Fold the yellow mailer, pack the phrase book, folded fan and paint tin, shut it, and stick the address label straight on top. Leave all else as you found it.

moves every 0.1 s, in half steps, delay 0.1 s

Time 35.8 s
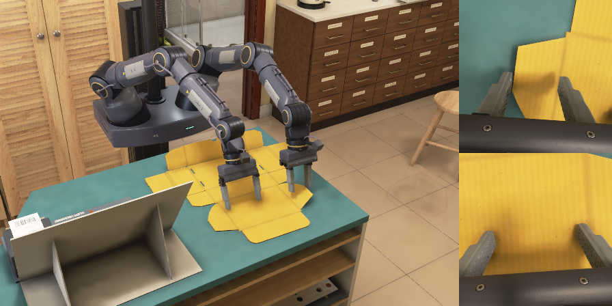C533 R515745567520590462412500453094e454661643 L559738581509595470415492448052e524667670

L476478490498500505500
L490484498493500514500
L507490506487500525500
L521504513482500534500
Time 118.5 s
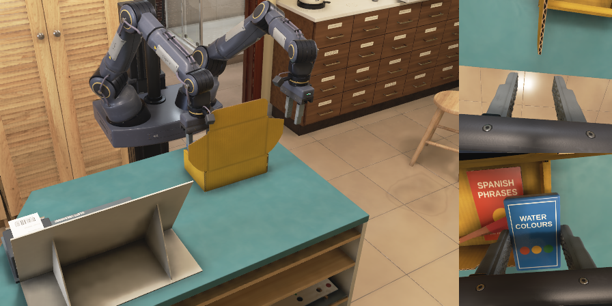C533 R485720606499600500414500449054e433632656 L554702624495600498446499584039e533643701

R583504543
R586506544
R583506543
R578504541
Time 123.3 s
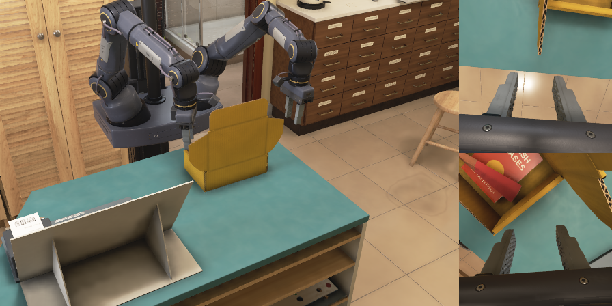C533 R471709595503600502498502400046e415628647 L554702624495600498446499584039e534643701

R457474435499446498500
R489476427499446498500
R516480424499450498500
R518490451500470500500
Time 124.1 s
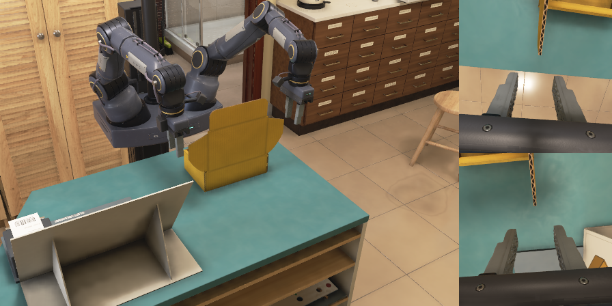C533 R465702573504600503550501414041e415637633 L554702624495600498446499584039e533643701

R501500502
R502500504
R503500503
hold
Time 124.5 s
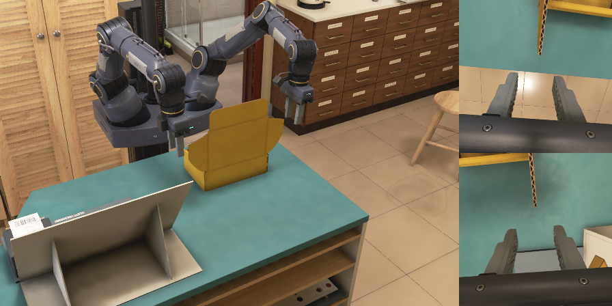C533 R466702573504600503550501414041e415637633 L554702624495600498446499584039e533643701

hold
hold
Le508508499
Le518516501
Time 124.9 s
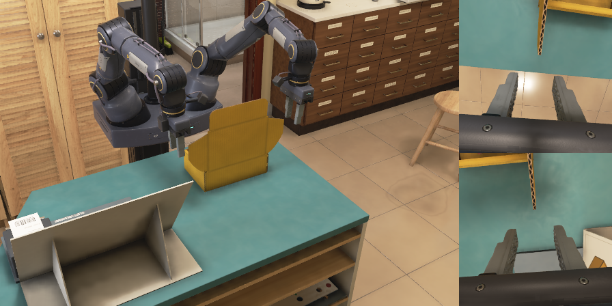C533 R466702573504600503550501414041e415637633 L554702624495600498446499584039e534644701

R499498503 Le523524503
Le525526502
Le524528501
Le524530501
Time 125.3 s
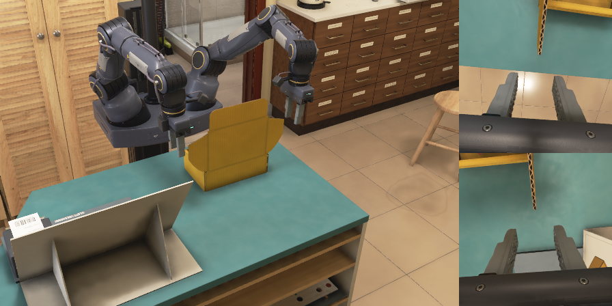C533 R466702573504600503550501414041e415637633 L554702624495600498446499584039e538647702

Le523530499
Le521528498
hold
hold
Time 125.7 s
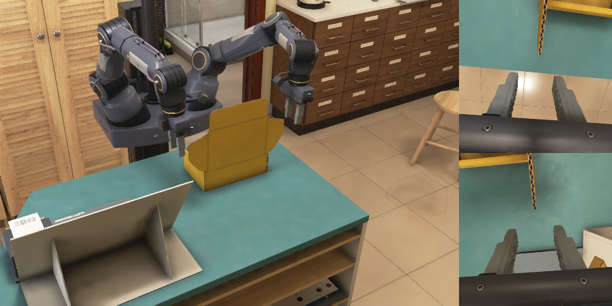C533 R466702573504600503550501414041e415637633 L554702624495600498446499584039e543653702

hold
hold
Re488508488
Re477512477
Re476514475
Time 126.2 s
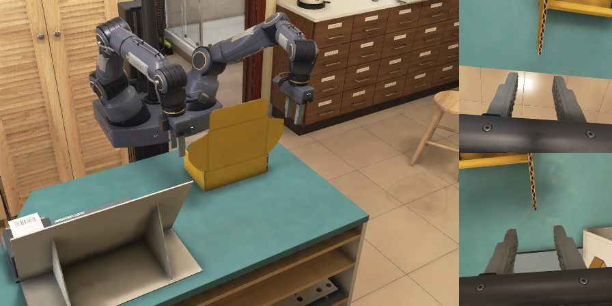C533 R466702573504600503550501414041e413638631 L554702624495600498446499584039e543653702

Re479516476
Re478518474
Re479518476
Re481520475
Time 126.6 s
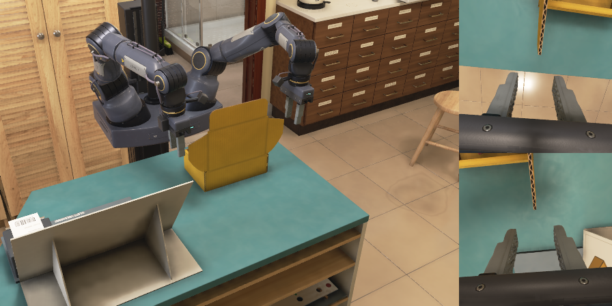C533 R466702573504600503550501413041e409640628 L554702624495600498446499584039e543653702

Re483522475
Re484522477
Re486524478
hold
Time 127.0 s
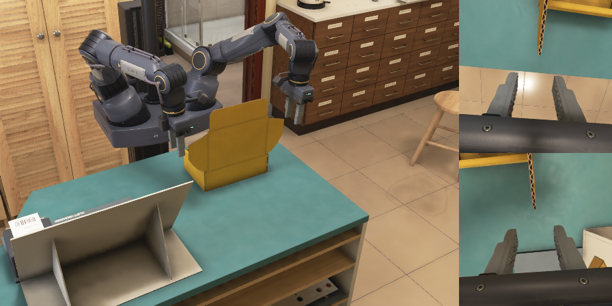C533 R466702573504600503550501413041e404644623 L554702624495600498446499584039e543653702

hold
hold
R519498514 L477498492499498498500
R538498523499498498483 L458500483499498498485
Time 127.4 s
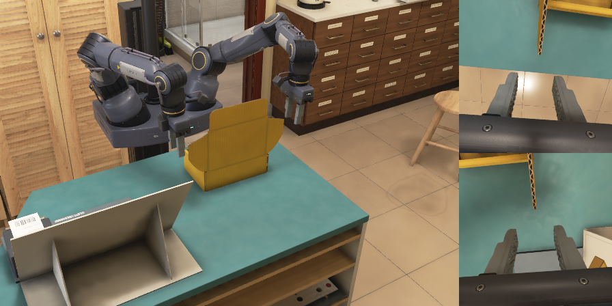C533 R467702573504600503550501413041e403646621 L553702624495600498446499584039e543653702

R541498526 L455500480
R537498526500500500467 L458498479500498500469e492508477
R525498518 L471498484
R513498510500500500460 L485498491498500501470
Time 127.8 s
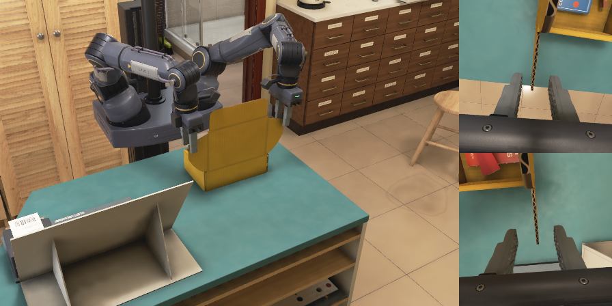C533 R476702579504600503551500414036e408646622 L544703619496600498445499583023e541653699

L493498499
hold
L498498501500500500500
R499500503500502500500 L498498501500498500500
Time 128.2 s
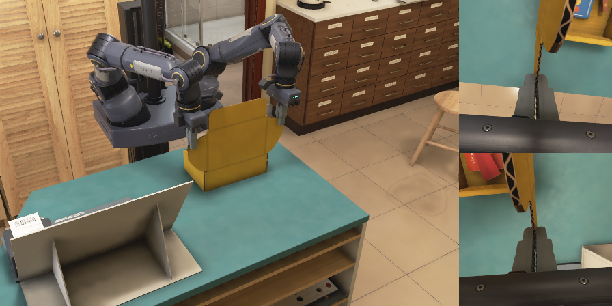C533 R477702579504600503551500414002e409646622 L543702619496600498445500583002e541653698

R497500508500512500500 L494498507500488500500
R495500513500526500500 L491498510500476500500
R493500518500540500500 L487498514500462500500
R493500525500550500500 L483498516500450500500
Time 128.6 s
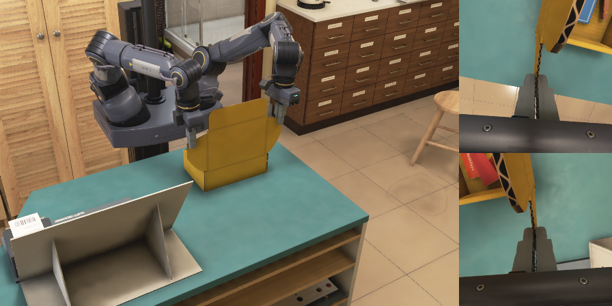C533 R476702581505600502533500406002e408643624 L542702620496600497431500572002e540651700

R495500528500558500500 L479498518500444500500
R495500530502562499500 L476498515500440500500
R500498530502564499500e495484513 L473498514502438499500e491484508
R504498531500564500500 L472498510503438501500
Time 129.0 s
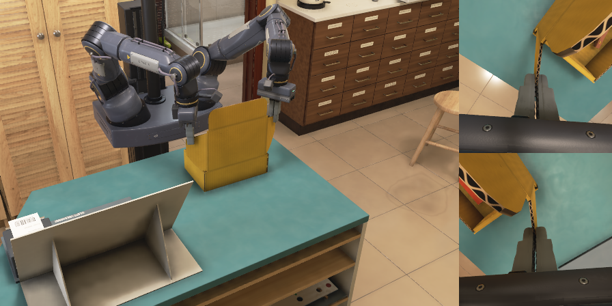C533 R475702586505600500494500400002e405639628 L538702623498600495408500540002e539647704

R506498530500564500500 L473498507503438501500
R510500528502564499500 L470498506500438500500
R512500529499564498500 L469500504499438498500
R514500529497564497500 L470500500497438499500
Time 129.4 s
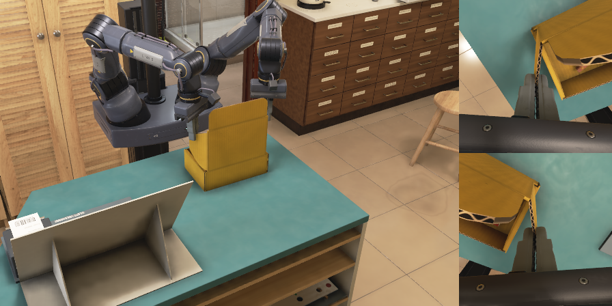C533 R477702592505600497447500415002e406635632 L532703624501600495400500494002e536643706

R512502528495558493500 L470502502493444499500
R511506526492552491500 L471504504488450497500e487482514
R505508528486542487500 L473508509482458493500
R501514528480532483500 L477512512476470490500
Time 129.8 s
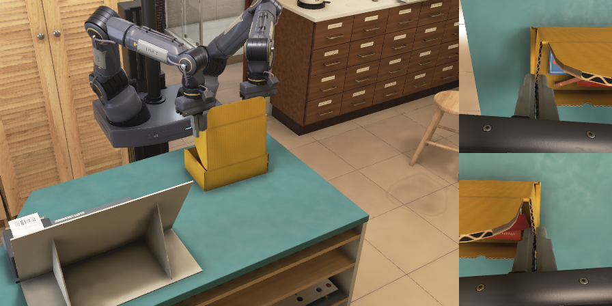C533 R480704598508599486415500447002e405630640 L525704625508599487413500451002e531636710

R497520523472520479500 L482520514470482485500
R494528516464508476500 L488526514463492479500
R496532506461502475500 L494530507462496477500
R500532496462502477500 L501530497462498477500
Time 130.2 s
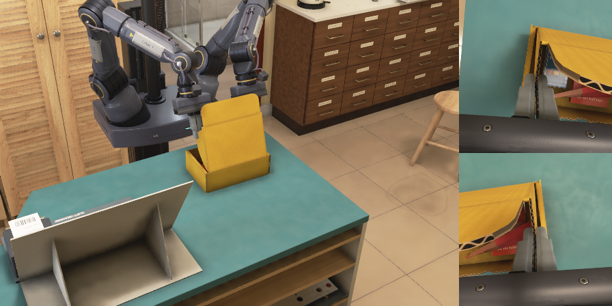C533 R479708602520591464411502455002e400624647 L523709627521591465417498444002e527630719

R504532490465502478500 L506530493465500478500
R505532491468500481500 L508530492468500481500
R503530492471500482500 L506528493471498482500
R503530492473502483500 L504528494473498483500
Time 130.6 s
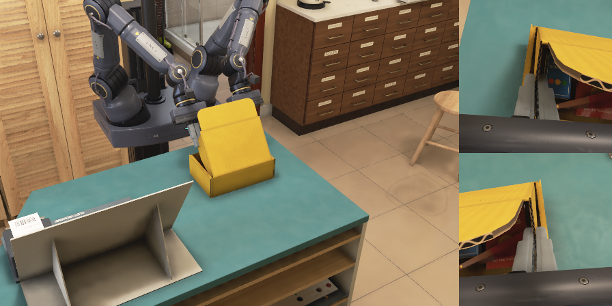C533 R480716600535572440411504454002e405621655 L524717625535573441416496445002e522628720

R501528493476502484500 L504524494476498484500
R500528494477502486500 L502526495477500486500
R500526496477502486518 L501524497477500486518
R501520497483500490500 L500516500483500490500
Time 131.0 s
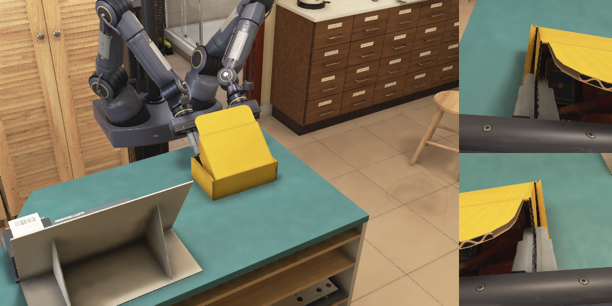C533 R481722599541555428412505453002e414625652 L525723624542556428416495446002e528633712

R500510500491498495500 L498506501493500494500
R498504501 L498500501498500496500
R500500500498500501500 L498500501
hold
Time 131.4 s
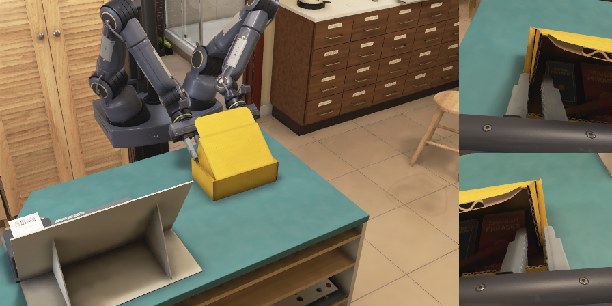C533 R481724599543552426412505452020e416626650 L525724624544551426415496447019e529635710

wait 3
R498498501
hold
R496498500
R494498500
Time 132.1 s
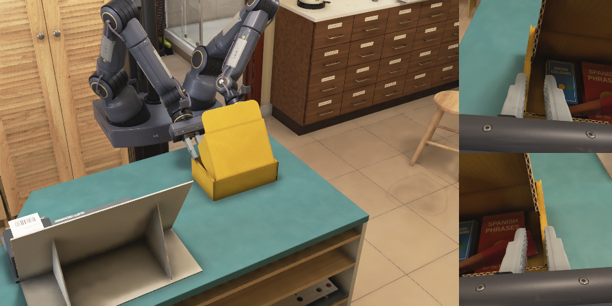C533 R481724599543551426412504452020e416626650 L525724624544552427415496447020e529635709

hold
hold
R491484519499496503500 L501484523501500508500
R483468537499492507503 L503470542503502518503
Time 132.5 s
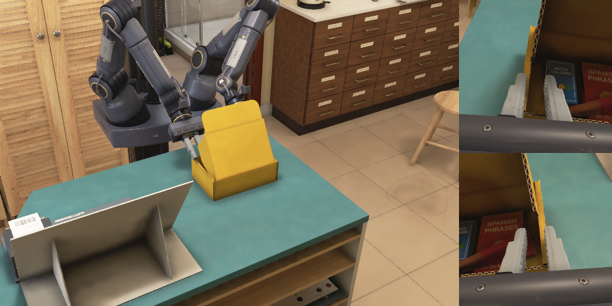C533 R480724599543552426412504452020e414625651 L525724625543553427415495447020e528633713

R490458539495482519500 L506466541507502536500
R503462527493472529505e462476544 L511470526509500553505e449456589
R508474514495476524500e476484532 L509476511508500544500e453468553
R505484507497486514500 L501480502503502527500e469480524
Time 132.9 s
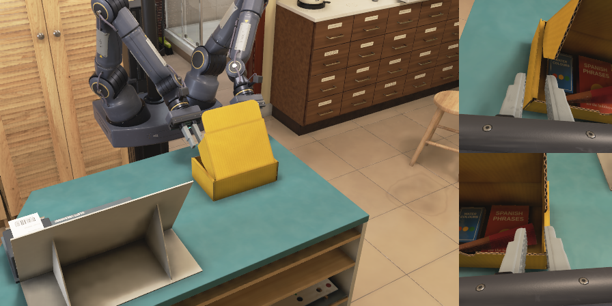C533 R479716606545555430420491441020e407621658 L527718632528565430419477446025e522626728

R502490504498492510500 L501490502503502516500
R500492504499492507500 L502492504503500516500
R500490506499492507500 L503490503502500514500
R502490504499492507500 L503490503501500513500
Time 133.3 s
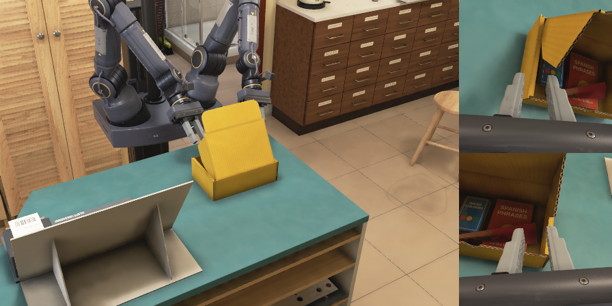C533 R480714607547558433427483434025e404619661 L528715632515571431424464446025e516623733

R503490503497492508500 L502492504502500514500e518510516
R502492504498492510500 L500494504503500516500e521512515
R500492506499492509503 L499492503503502516503
R503486507497488512500 L502488506505502522500
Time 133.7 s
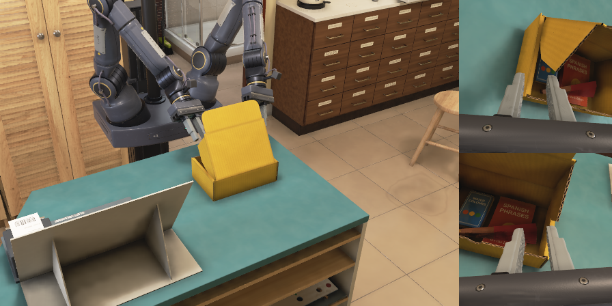C533 R481712607547561436433477430025e403618663 L529713633507573432429456445025e521625737

R506480508494482518500e494494522 L505480507505502533500e539526525
R507478510496480521500e494494526 L505476507506502541500
R509476511495478524500 L502474504506502545500
R512470512492474527500 L503472503507502552500
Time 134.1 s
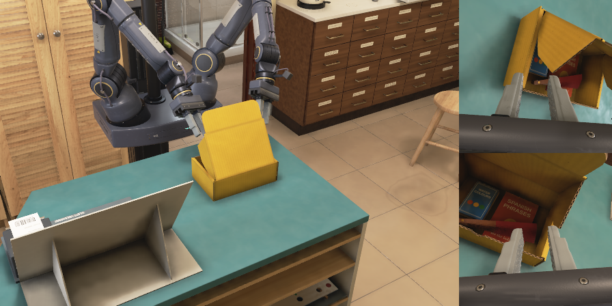C533 R482708609546564439444468423028e401617667 L530710634491575435439444444028e528630741

R513468516492470532505 L503470503508502555503
R518464521493466535500 L502470499510502561500
R524460525493464535504 L498470496510502565500
R530454531491464536500 L498470494511502567500
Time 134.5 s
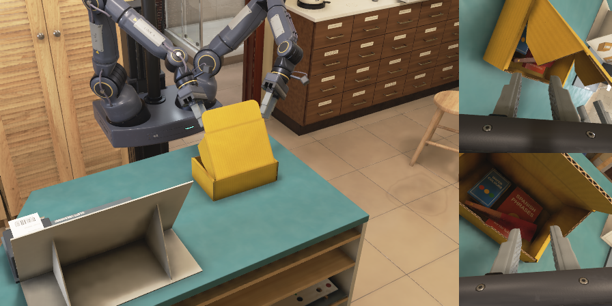C533 R487700613543573447476452415037e397617665 L531703634454567441471426439031e542643741

R536452535492464538505 L497472493510502565503
R540448537492462538500 L497472488511502567500
R540448537491464536504 L496472486511502567500e550578470
R543448534490464537500 L496470484511502567500
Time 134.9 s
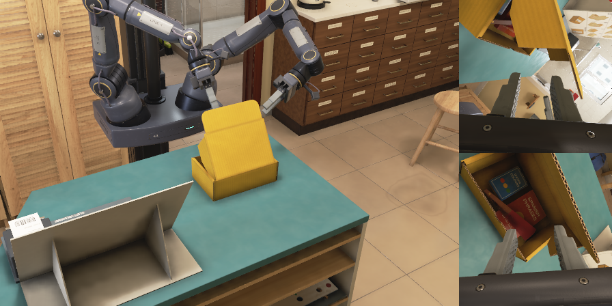C533 R494691619536580453509446416042e400618663 L531697632429545446503425434034e551653737

R546452526492468534500 L497468482510502565500
R557456506495478524500 L494466470508502560500
R555470487498488510500 L490470467507502547503
R532486489499496503500 L491480480505500526500
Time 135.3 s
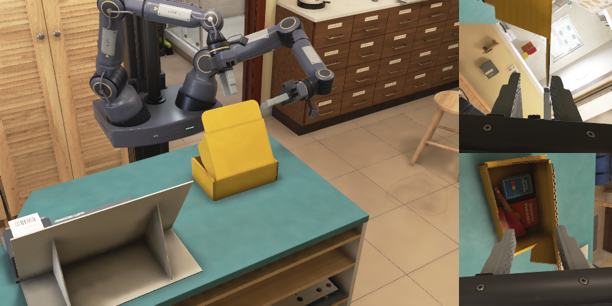C533 R507680624526586456542449425046e416622661 L531690626414506450538443428034e559671728

R507494495
hold
hold
hold
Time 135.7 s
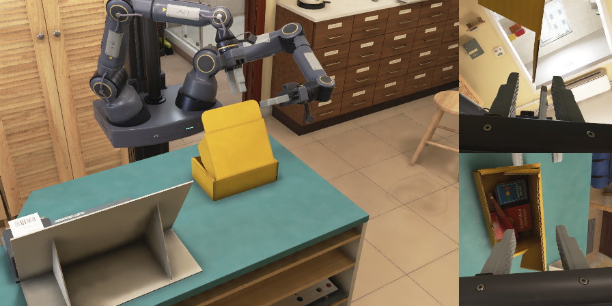C533 R510679622526586456543449426046e417623661 L530688624414500449543447427037e559671728

hold
R496498502
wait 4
L496498500
hold
L496498500
hold
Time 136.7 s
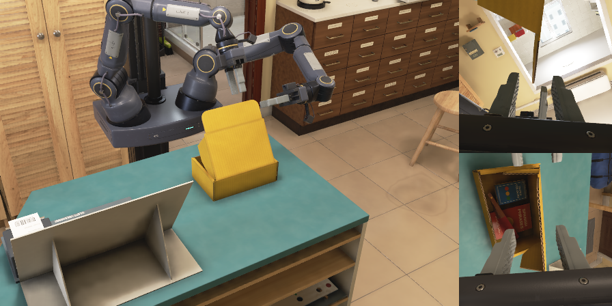C533 R510679622526586456543449426046e417623661 L530688624414500449543447427037e559671728

hold
L493498499500500500493
L477496492497502499500
L461496484494502496485
L457496481
